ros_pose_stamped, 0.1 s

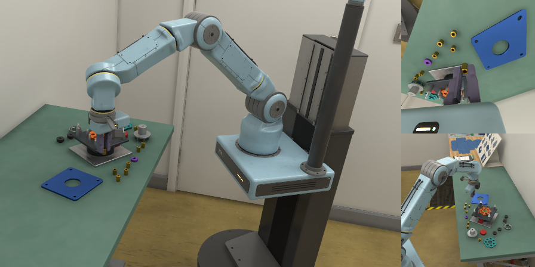R 652 170 96, 0 0 -100, 89 46 0, 11. Base. Camera 825 1254 692, -35 -83 -44, -93 34 11
pose: {position: {x: 0.6516, y: 0.1703, z: 0.0957}, orientation: {x: 0.520, y: 0.854, z: -0.002, w: 0.000}}
gripper: {position: 0.0109}
base: {forward: 0.0000, left: 0.0000, turn_left: 0.000}

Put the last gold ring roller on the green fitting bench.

pose: {position: {x: 0.6519, y: 0.2055, z: 0.0617}, orientation: {x: 0.520, y: 0.854, z: 0.000, w: 0.001}}
gripper: {position: 0.0080}
base: {forward: 0.0002, left: -0.0001, turn_left: 0.000}
